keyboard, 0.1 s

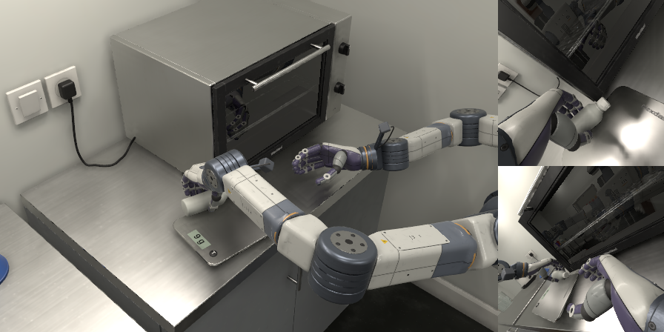R 146 836 1032, -74 20 -64, -66 -6 75, 62, tips 15 8 124, 21 86 126, 4 86 125, -13 86 121, -27 88 109. L -95 866 966, -14 99 8, 39 13 -91, 35, tips 16 -21 124, 21 -72 125, 4 -71 125, -12 -70 122, -28 -69 109. Camera 909, 0 62 78, 100 0 0

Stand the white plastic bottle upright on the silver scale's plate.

L> d3 r15 s5 l1 x15
